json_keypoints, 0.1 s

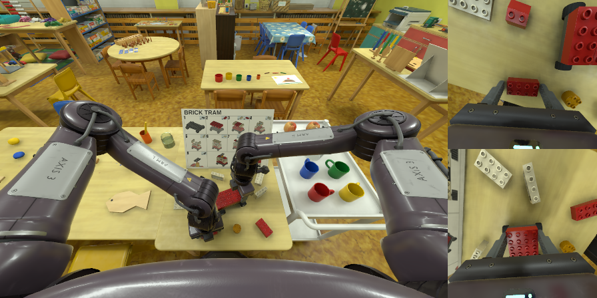R 399 -72 51, 0 1 -100, -93 -36 0, 63. L 256 57 18, 0 0 -100, 27 -96 0, 75. Base. Head -1 50. Camera 129 -1 668, 64 -1 -77, -1 -100 0
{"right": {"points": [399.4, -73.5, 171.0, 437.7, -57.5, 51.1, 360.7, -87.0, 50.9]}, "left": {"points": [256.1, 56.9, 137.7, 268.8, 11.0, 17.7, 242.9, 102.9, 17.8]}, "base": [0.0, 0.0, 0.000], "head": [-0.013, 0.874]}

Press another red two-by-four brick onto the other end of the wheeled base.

{"right": {"points": [400.1, -74.6, 168.2, 434.2, -60.5, 48.3, 366.1, -86.5, 48.0]}, "left": {"points": [257.3, 56.6, 138.1, 269.9, 10.7, 18.0, 244.0, 102.6, 18.1]}, "base": [0.1, 0.0, 0.000]}
